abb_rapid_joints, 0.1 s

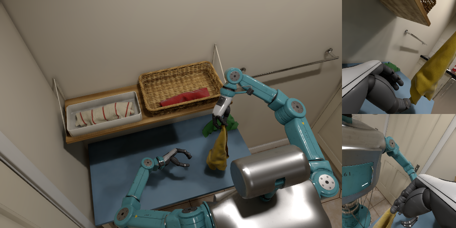R joints 105 12 -73 65 134 -101 -39, 406 -19 457, -34 -12 -93, -38 92 2, 0, tips 9 49 121, 19 34 118, 2 55 129. L joints 38 52 -53 91 134 -48 -12, 425 133 184, -45 -81 -38, -88 48 1, 32, tips 15 -24 124, 21 -71 125, 4 -71 125. Torso joints 353. Base. Camera -164 346 1386, 60 -14 -79, -27 -96 -3
T_ROB_R: MoveAbsJ [104.8,12.5,-72.7,64.5,134.0,-101.4,-39.0], vmax, fine, tool0;
T_ROB_R: g_MoveTo 0.0;
T_ROB_R: Set_thumb [8.8,48.8,121.4];
T_ROB_R: Set_index [19.2,33.7,118.2];
T_ROB_R: Set_middle [2.4,54.8,128.7];
T_ROB_L: MoveAbsJ [38.5,52.1,-52.8,91.2,133.6,-47.8,-11.8], vmax, fine, tool0;
T_ROB_L: g_MoveTo 32.1;
T_ROB_L: Set_thumb [15.2,-23.6,124.3];
T_ROB_L: Set_index [20.8,-70.5,125.2];
T_ROB_L: Set_middle [3.6,-70.9,125.1];
Set_torso [352.8];
Set_base [0.0,0.0,0.0];

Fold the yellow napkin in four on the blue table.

T_ROB_R: MoveAbsJ [105.0,8.8,-72.2,60.6,133.9,-107.2,-45.0], vmax, fine, tool0;
T_ROB_R: Set_thumb [20.3,79.1,103.4];
T_ROB_R: Set_index [18.0,23.4,111.7];
T_ROB_R: Set_middle [5.6,33.9,117.2];
T_ROB_L: MoveAbsJ [40.3,50.3,-53.3,88.7,133.2,-50.6,-12.2], vmax, fine, tool0;
T_ROB_L: g_MoveTo 33.0;
T_ROB_L: Set_thumb [15.2,-23.2,124.3];
T_ROB_L: Set_index [20.8,-70.7,125.2];
T_ROB_L: Set_middle [3.4,-71.1,125.1];
Set_base [0.2,0.0,0.0];
